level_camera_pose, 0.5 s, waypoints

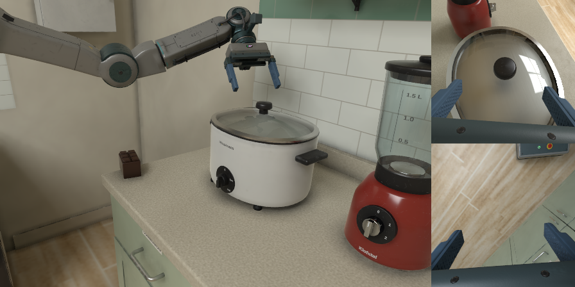R -311 49 35, 0 100 0, 13 0 99, 110. L 113 156 843, 23 72 -65, -95 3 -30, 110. Camera 1326, 1 36 93, 100 -3 0
R422512259500600500513500599110 L528539461523572435405503470110

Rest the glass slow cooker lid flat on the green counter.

L529539457521572434405500470110
